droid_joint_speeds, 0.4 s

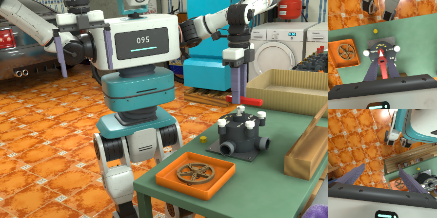R joints -9 131 45 121 -39 91 -128, 290 -234 308, 0 0 -100, 0 100 0, 128. L joints 121 42 -113 103 112 -84 85, 450 199 172, 0 0 -100, -50 87 0, 31. Torso joints 360. Camera 1325 -416 528, -87 35 -34, 40 91 -7

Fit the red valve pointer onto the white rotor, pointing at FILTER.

[0.00, 0.00, 0.00, 0.00, 0.00, 0.00, 0.00, 0.00, -0.04, 0.01, -0.01, 0.02, -0.04, 0.04, 0.01, 1.00, 0.000]
